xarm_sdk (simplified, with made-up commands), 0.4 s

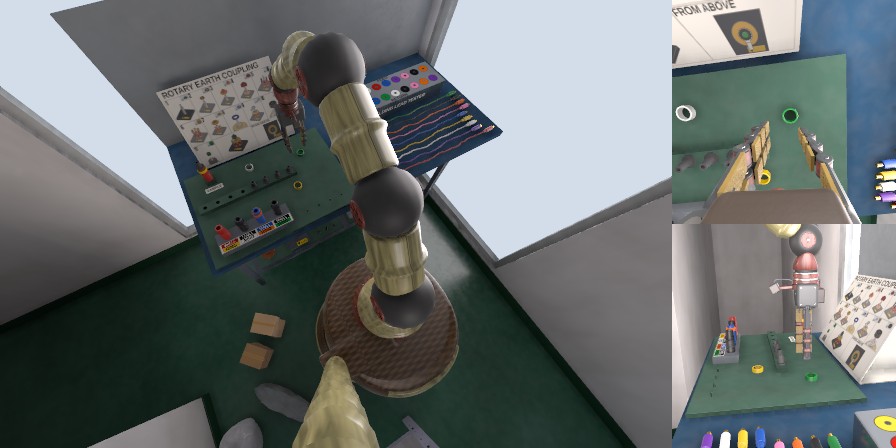R 724 -42 957, 0 0 -100, -8 -100 0, 47. Camera 34 162 1737, 36 -20 -91, -48 -88 0
arm.set_servo_cartesian([724.3, -42.4, 956.7, -179.8, 0.3, -4.5])
arm.set_gripper_position(300)

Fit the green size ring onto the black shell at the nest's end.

arm.set_servo_cartesian([738.2, -57.4, 932.8, -180.0, -0.1, -4.5])
